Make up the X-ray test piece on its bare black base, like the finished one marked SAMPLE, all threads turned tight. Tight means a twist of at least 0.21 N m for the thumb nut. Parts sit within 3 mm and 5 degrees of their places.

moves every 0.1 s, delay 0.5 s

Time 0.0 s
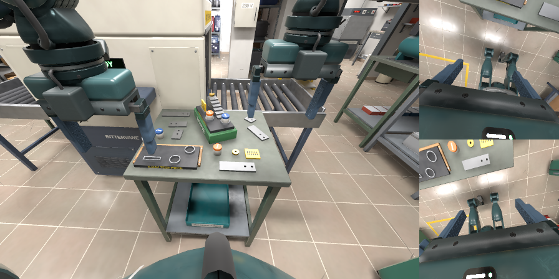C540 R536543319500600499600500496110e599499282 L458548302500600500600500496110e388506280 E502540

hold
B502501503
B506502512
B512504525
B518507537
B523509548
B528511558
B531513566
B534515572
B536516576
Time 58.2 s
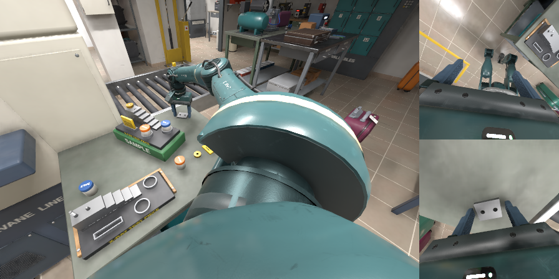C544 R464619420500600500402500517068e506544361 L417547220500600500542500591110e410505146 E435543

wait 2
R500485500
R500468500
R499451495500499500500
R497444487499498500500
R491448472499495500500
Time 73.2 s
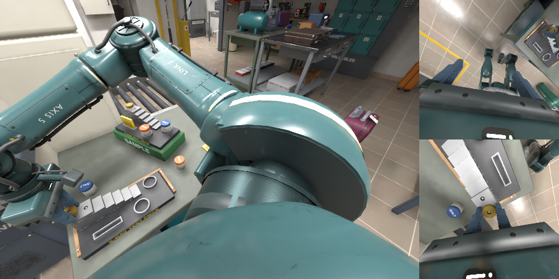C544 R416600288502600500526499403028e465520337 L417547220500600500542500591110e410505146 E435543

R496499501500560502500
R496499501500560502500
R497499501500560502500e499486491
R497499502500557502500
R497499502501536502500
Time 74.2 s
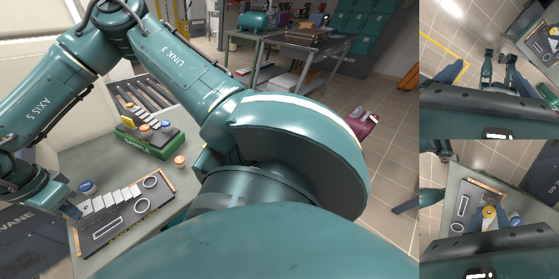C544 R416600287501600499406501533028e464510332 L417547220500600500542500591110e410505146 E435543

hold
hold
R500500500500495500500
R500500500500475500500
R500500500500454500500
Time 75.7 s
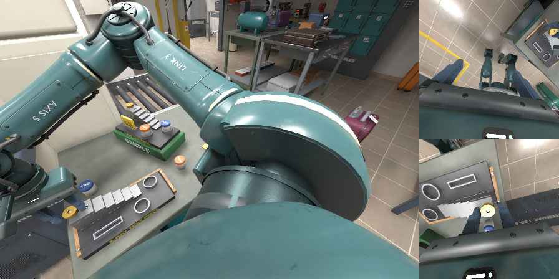C544 R415600288500600500427500432039e465516335 L417547220500600500542500591110e410505146 E435543

R500500500500440500500
R500500500500440500500
R500500500500440499500e500506502
R500500500501440499500
R500500500501440500500
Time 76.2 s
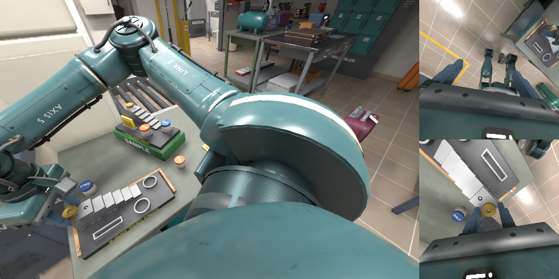C544 R415600288501600500527500404039e465520337 L417547220500600500542500591110e410505146 E435543

R500500500500440499500e500504501
R500500500500440499500
R500500499500440499500
R500500500500440499500
R500500500500440500500e500503501
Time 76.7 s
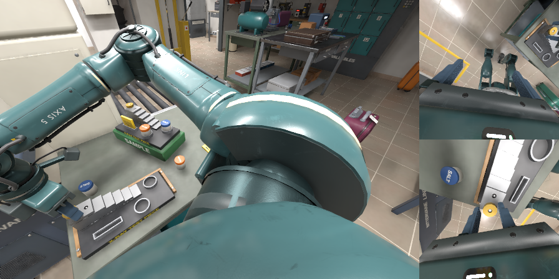C544 R415600288500600500598500479039e465524339 L417547220500600500542500591110e410505146 E435543

R500500500500440500500
R500500500501444500480
R500500500501465500500
R500500500500487500500
R500500499
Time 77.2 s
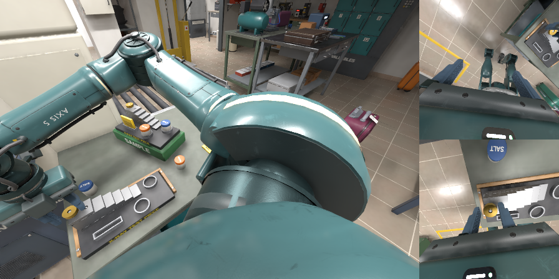C544 R415600288500600500563500577039e465527340 L417547220500600500542500591110e410505146 E435543

R500500499500504500500
R500500499500524500500
R500500499499547500500e499496498
R500500499499559500500
R500500499499562501500
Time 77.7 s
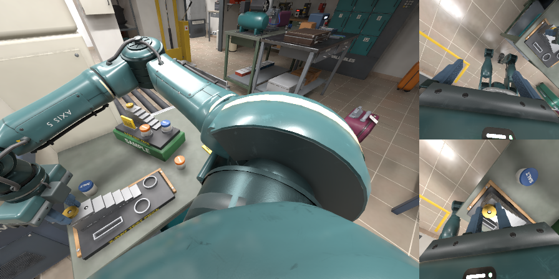C544 R415600288499600500494500600029e466528340 L417547220500600500542500591110e410505146 E435543

R500500498499562501500e500493498
R500500498499562501500
R499500498499561501500
R499500498499561502500
R498500498499561502500
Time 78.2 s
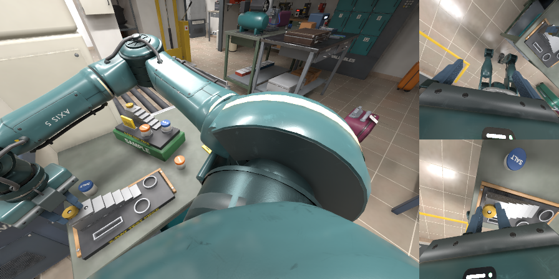C544 R415600288500600501547499588028e465527340 L417547220500600500542500591110e410505146 E435543

R498500498500562502500e499493497
R498500498500562502500
R497500498500562502500e499491496
R497500498500562502500
R496500498500561503500
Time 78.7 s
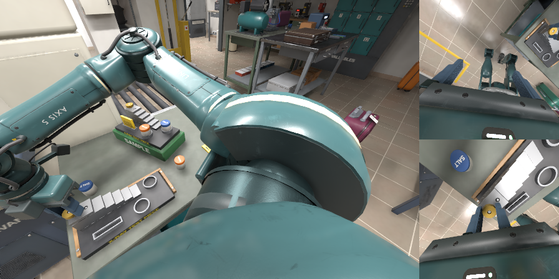C544 R415600288501600501600499497028e465524339 L417547220500600500542500591110e410505146 E435543

R496500499500561503500e500490496
R496500499500562502500
R496500500500562502500
R496500500500562502500
R496500500500562502500
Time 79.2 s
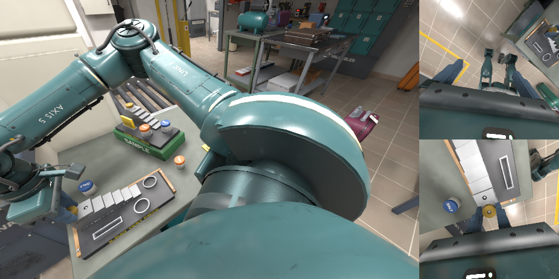C544 R416600288502600500542499409028e465521337 L417547220500600500542500591110e410505146 E435543

R496500501500562502500e499488493
R496499501500562502500e499486492
R496499501500561502500e500487493
R497499502500561502500e500487492
R497499502500558502500
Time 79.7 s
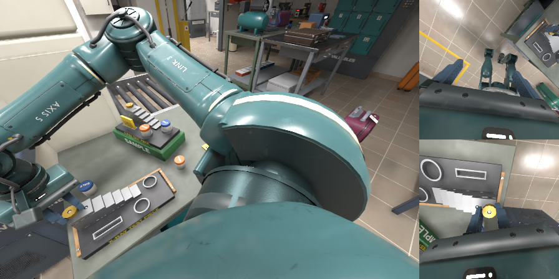C544 R416600288501600500438500422028e465517336 L417547220500600500542500591110e410505146 E435543

R497499502501538502500
hold
hold
hold
R498499501500501501511
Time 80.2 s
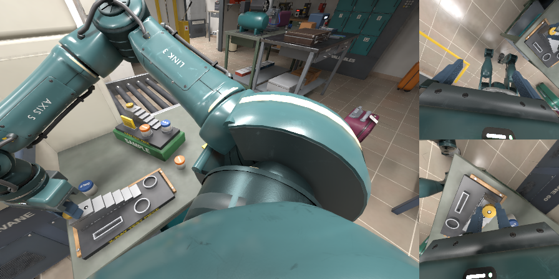C544 R415600287501600499402501520028e464511332 L417547220500600500542500591110e410505146 E435543

hold
hold
R500500501501500501500
R500500500501486500500
R500500500501463500500
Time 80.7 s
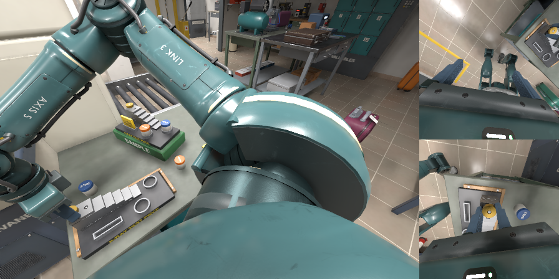C544 R415600288501600499414501551028e464509331 L417547220500600500542500591110e410505146 E435543

R500500500500446500500
R501500500500440499500
R500501500501439499500
R500501500501439499500
R500500500500439499500
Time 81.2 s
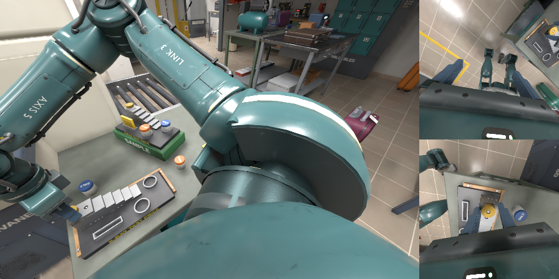C544 R415600288500600500408500539039e464509331 L417547220500600500542500591110e410505146 E435543

R500500500500440499500e501506504
R500500500500440500500
R500500499501439500500
R501500500501439499500
R500500500500439499500
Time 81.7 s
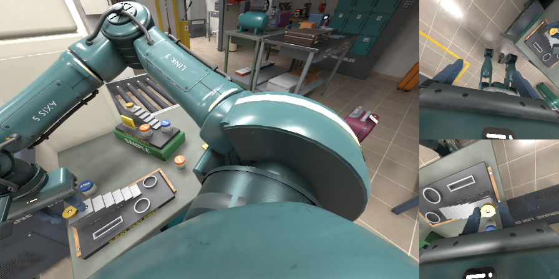C544 R415600288500600500423500436039e465515335 L417547220500600500542500591110e410505146 E435543

R500500500500439499500e501505503
R500500500500439500500
R500500500500439500500
R500500500500439499500
R500500500501439499500
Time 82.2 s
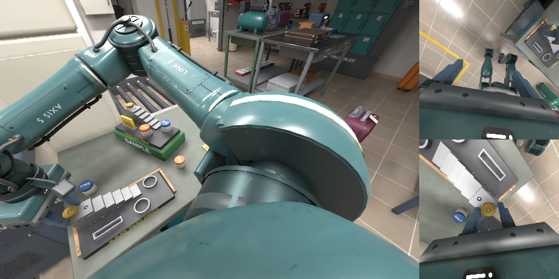C544 R415600288500600500522500402039e465520337 L417547220500600500542500591110e410505146 E435543

R500500500501439500500e500504501
R500500500500439500500
R500500500500439499500
R500500500501439499500
R500500500501439499500e500503501
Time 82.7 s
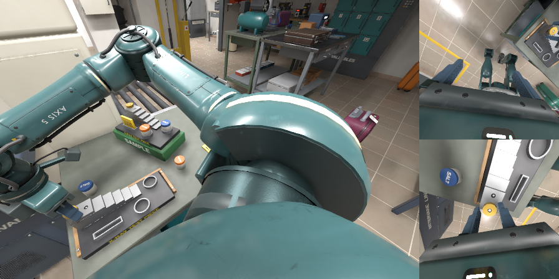C544 R415600288500600500597500476039e465524339 L417547220500600500542500591110e410505146 E435543

R500500500500439499500
R500500499500440499500
R500500500500439499500e500504501
R500500500500439500500
R500500500500452500480
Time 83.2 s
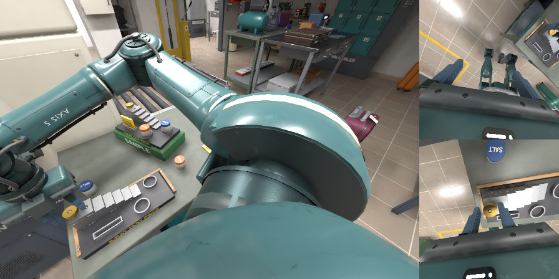C544 R415600288500600501565500576039e465527340 L417547220500600500542500591110e411505146 E435543

R500501500501476500500
R500500500
R500500499500500500500
R500500500500513500500
R500500500500537500500e499496498
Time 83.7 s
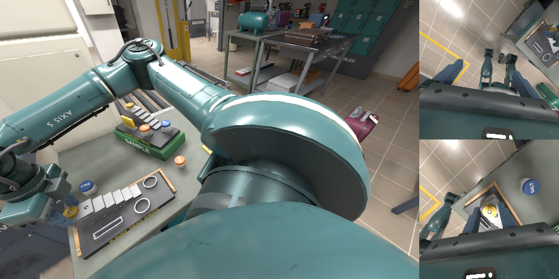C544 R415600288500600500462500593038e466529340 L417547220500600500542500591110e410505146 E435543

R500500500500554500500
R500500499500560501500
R500500499500561501500e500495499
R500500499499561501500
R500500498499561501500e500492498
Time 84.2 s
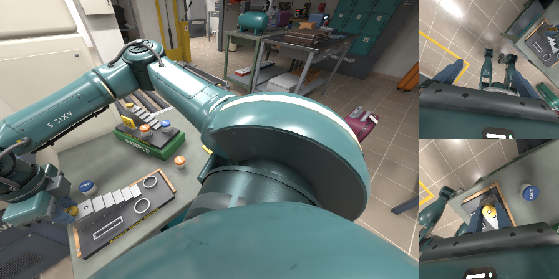C544 R415600288500600500464500593028e466530340 L417547220500600500542500591110e410505146 E435543

R500500498499561501500
R500500498499561502500
R499500497499561502500
R499500497499561502500
R498500497499561502500e499493497
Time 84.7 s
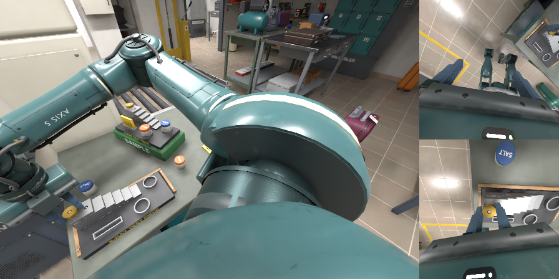C544 R415600288501600501566499575028e465527340 L417547220500600500542500591110e410505146 E435543

R498500497499561502500
R497500497500561502500
R497500498500561502500
R497500498500561503500e500492497
R496500498500561503500
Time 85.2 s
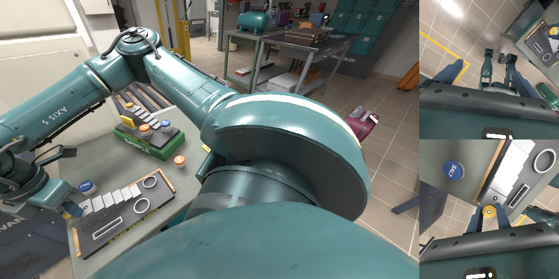C544 R415600288501600501597499474028e465524339 L417547220500600500542500591110e410505146 E435543

R496500499500561502500e499490495
R496500499500561502500e499489495
R496500500500561502500e499490495
R496500500500561502500
R496500500500561502500
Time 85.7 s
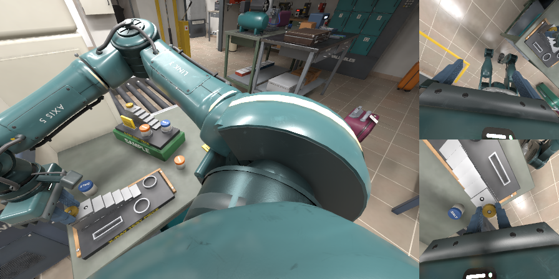C544 R416600288501600500520500402028e465521338 L417547220500600500542500591110e410505146 E435543

R496500501500562502500
R497500501500561502500
R497499501500561502500e500486492
R497499501500561502500
R497499501501548502500
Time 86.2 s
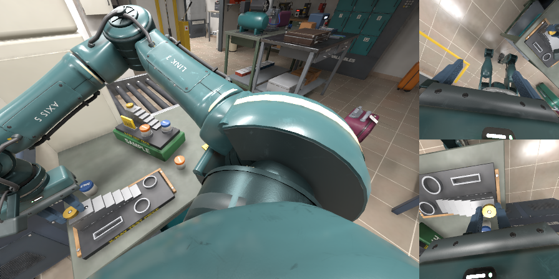C544 R416600288501600499421501438028e465516336 L417547220500600500542500591110e410505146 E435543

R498499501501525502500
hold
hold
hold
R498499501500500501511
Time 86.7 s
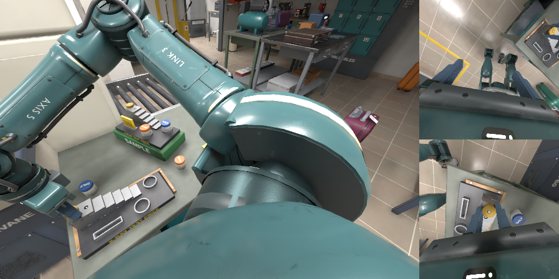C544 R415600288501600499409501541028e464511332 L417547220500600500542500591110e410505146 E435543

hold
hold
hold
R501500500501486500500
R501500500501463500500
R500501500500446499500
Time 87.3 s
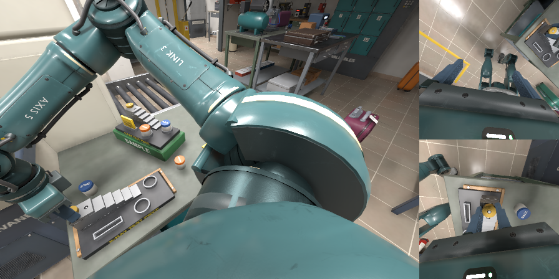C544 R415600288501600499415501553028e464510331 L417547220500600500542500591110e410505146 E435543

R500501500500440499500
R500500500501439499500
R501500500501439500500
R500500500500439500500e501507504
R500500500500439499500
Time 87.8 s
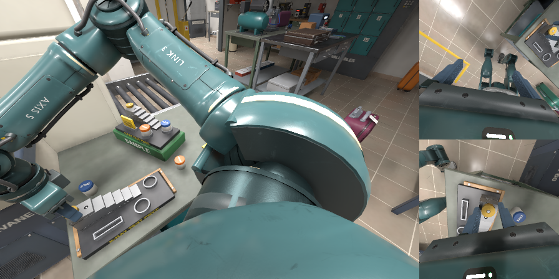C544 R415600288500600500405500531039e465511332 L417547220500600500542500591110e410505146 E435543

R500500500501439499500
R500500500501439499500
R500500500500439499500
R500500500500439500500e501505503
R500501500500439500500
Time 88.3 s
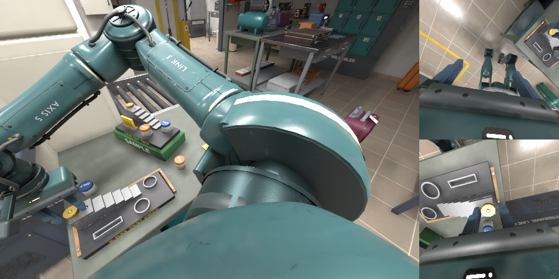C544 R415600288500600500429500429039e465516336 L417547220500600500542500591110e410505146 E435543

R500500500500440499500
R500500500500440499500
R500500500501439500500
R501500499501439500500e500503501
R500500499500439499500
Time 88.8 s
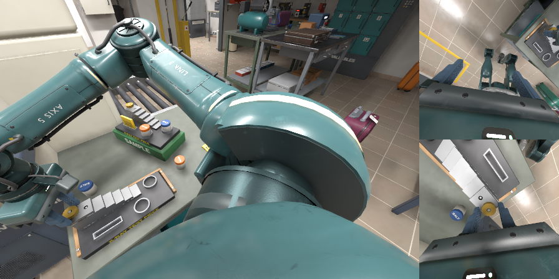C544 R415600288500600500532500405039e465521338 L417547220500600500542500591110e411505146 E435543

R500500500500439499500
R500500501500439499500
R500500500501439499500e500503501
R500500500501439500500
R500500500500439500500
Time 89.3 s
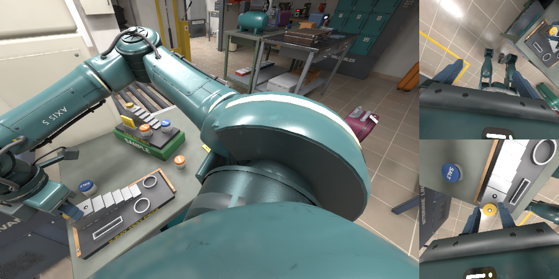C544 R415600288500600500599500486039e465524339 L417547220500600500542500591110e410505146 E435543

R500500500500439499500
R500500500501439499500e499504500
R500500499501439499500
R500500499500452500480
R500500500500476500500
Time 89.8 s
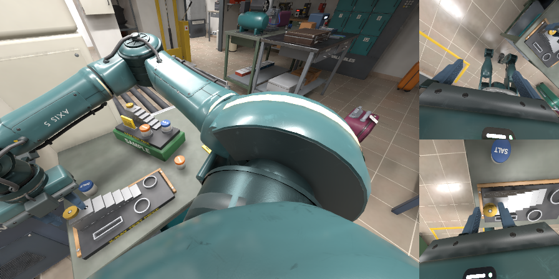C544 R415600288500600500557500582039e465527340 L417547220500600500542500591110e410505146 E435543

hold
hold
hold
hold
R500500500500513500500e500496499
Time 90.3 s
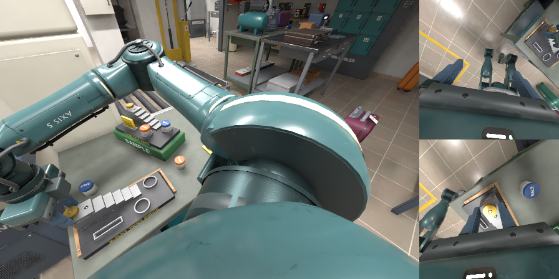C544 R415600288500600500458500591038e465530341 L417548220500600500542500591110e410505146 E435543

R500500500500536500500
R500500500500554500500
R500500499499560501500
R500500499499561501500e500495499
R500500499499561501500
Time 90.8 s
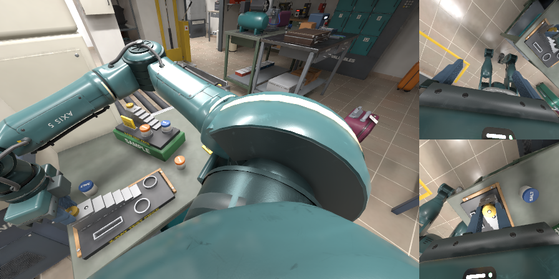C544 R415600288500600500454500589028e466530341 L417547220500600500542500591110e410505146 E435543

R500500498499561501500
R500500498499561501500e500493498
R500500498499560501500
R499500497499560502500
R499500497499561502500
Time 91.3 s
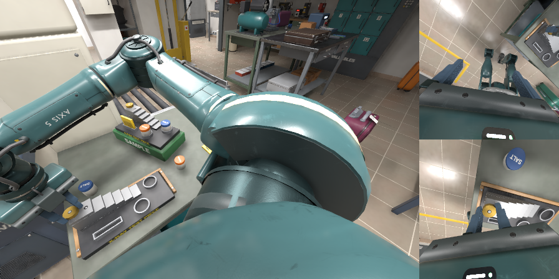C544 R415600288500600501549499587028e465528340 L417547220500600500542500591110e410505146 E435543

R498500497499561502500
R498500497499561502500e499493497
R498500497500561502500
R497500498500561502500
R497500498500560502500
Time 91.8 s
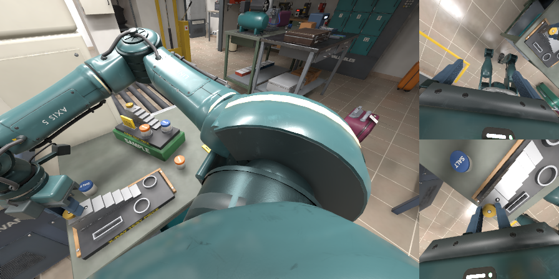C544 R415600288501600501600499496028e465525339 L417547220500600500542500591110e410505146 E435543

R496500498500560503500e500492497
R496500499500561503500e499490495
R496500499500561502500e499490495
R496500500500561502500e499490495
R496500500500561502500
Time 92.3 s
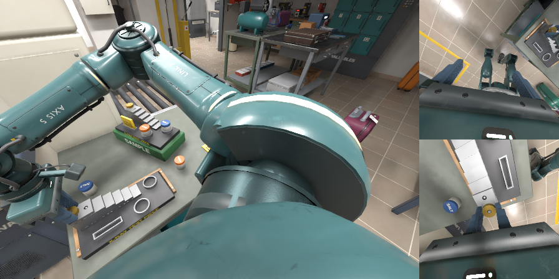C544 R416600288502600500541499409028e465522338 L417547220500600500542500591110e410505146 E435543

R496499500500561502500
R496499501500561502500
R497499501500561502500
R497499501501561502500e500486492
R497499501500561502500
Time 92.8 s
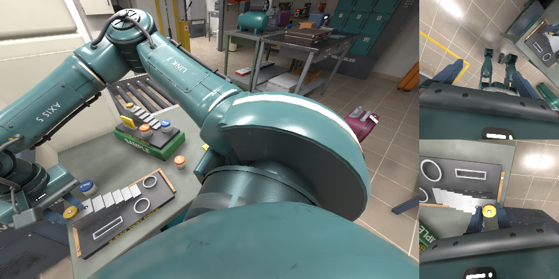C544 R416600288501600499437500422028e465518336 L417547220500600500542500591110e410505146 E435543

R497499501500548502500
R498499501500524502500
hold
R498499501501501501500
hold
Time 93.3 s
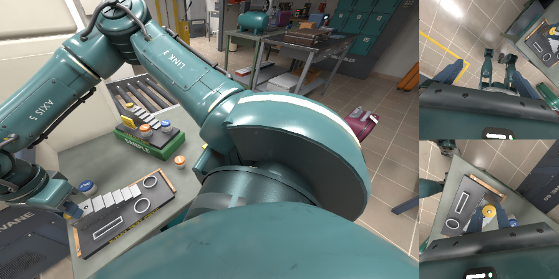C544 R415600287501600500402501521028e464513333 L417547220500600500542500591110e410505146 E435543

hold
R498499501501499501511
hold
hold
hold
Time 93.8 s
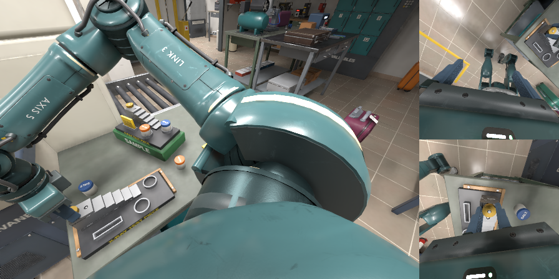C544 R415600288501600499414501551028e464510332 L417547220500600500542500591110e410505146 E435543

R501500500500487500500
R501500500500465500500
R500501500500449499500
R500501500501444499500
R500500500501443499500
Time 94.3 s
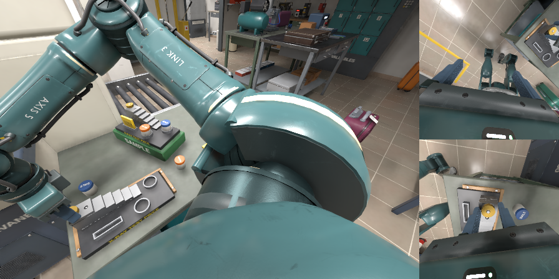C544 R415600288500600500414500551039e464510332 L417547220500600500542500591110e410505146 E435543

R500500500500442499500e501507505
R500500500500442499500
R500500500500443500500
R500500500500443500500
R500500500501442499500
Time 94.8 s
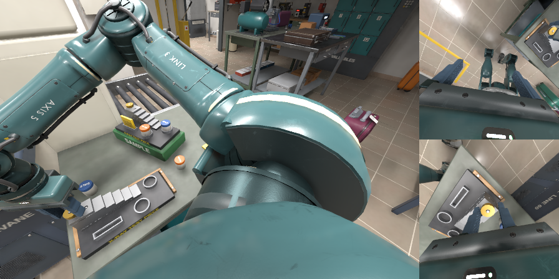C544 R415600288500600500402500480039e465514334 L417547220500600500542500591110e411505146 E435543

R500500500501442499500
R501500500500443499500e500506502
R500500500500443500500
R500500500500442500500
R500500500500442499500
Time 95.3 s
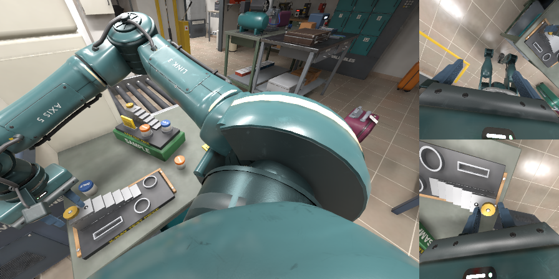C544 R415600288500600500469500405039e465519337 L417547220500600500542500591110e410505146 E435543

R500500500500443499500e500503501
R500500500500443500500
R500500500500442500500
R500500500501442499500
R500500500501442499500
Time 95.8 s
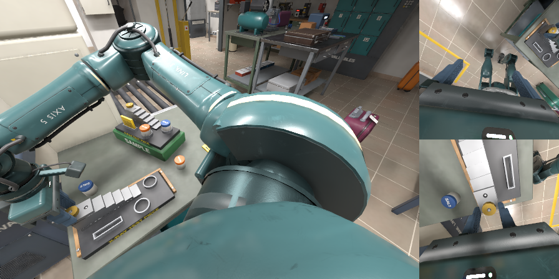C544 R415600288500600500567500426039e465522338 L417547220500600500542500591110e410505146 E435543

R500500499500455500480
R501500500500477500500
hold
hold
hold
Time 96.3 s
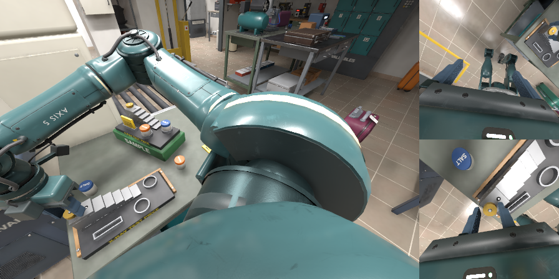C544 R415600288500600500598500521039e465525339 L417547220500600500542500591110e410505146 E435543

hold
R498500499500513500500e499495498
R498500499500535501500
R498500499500552501500
R498500499499557501500
R498500500499558501500e500493498
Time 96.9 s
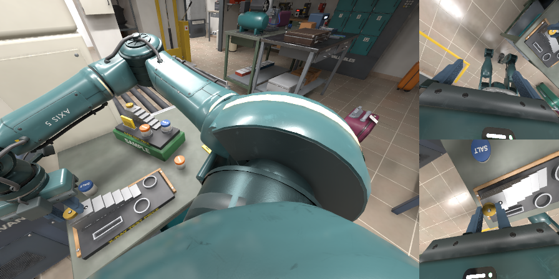C544 R415600288500600500587500550028e465527340 L417547220500600500542500591110e410505146 E435543

R498500500500558502500
R498500499500558502500
R498500499500558502500
R498500499500558502500
R498500499500558502500e500492497
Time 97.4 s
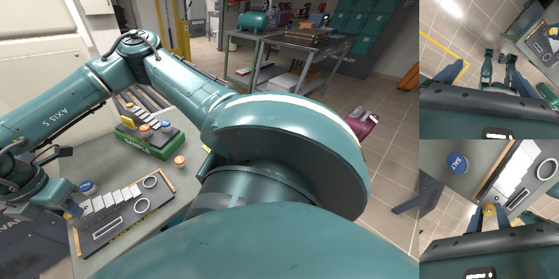C544 R415600288501600500599499489028e465525339 L417547220500600500542500591110e410505146 E435543

R499500499500558502500
R499499499500559501500
R499499499500559501500e499490495
R498499499500558501500
R498499499500552501500
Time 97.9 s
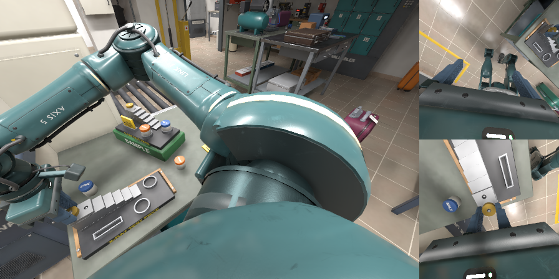C544 R415600288501600500542499409028e465522338 L417547220500600500542500591110e410505146 E435543

R498499499500541501500
R498499499500529501500
R498499499500519501500
R498499499500511501500
R498499499499506501500
